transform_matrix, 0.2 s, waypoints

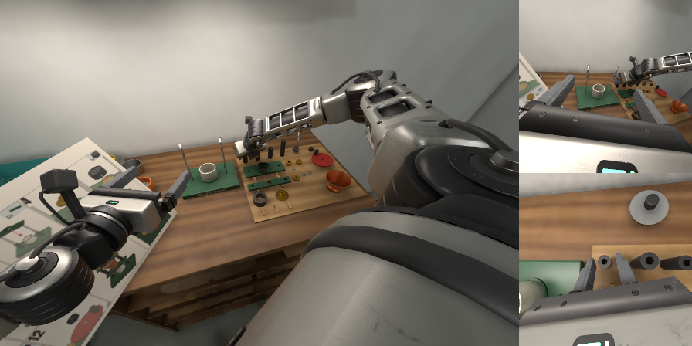R 552 -414 46, 55 -16 -82, -28 -96 0, 37. L 431 -88 241, 63 -76 -17, -77 -64 0, 106. Base. Head -44 44. Camera 99 -57 498, 52 -50 -69, -70 -72 0
right matrix: 0.787 -0.279 0.551 0.552 -0.226 -0.960 -0.163 -0.414 0.575 0.004 -0.818 0.046; gripper: 0.037
left matrix: 0.112 -0.766 0.633 0.431 -0.127 -0.642 -0.756 -0.088 0.986 0.005 -0.169 0.241; gripper: 0.106
base: 0.000 0.000 0.000
head: -0.769 0.768

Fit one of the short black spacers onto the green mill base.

right matrix: 0.786 -0.279 0.551 0.553 -0.226 -0.960 -0.163 -0.414 0.575 0.004 -0.818 0.046; gripper: 0.000
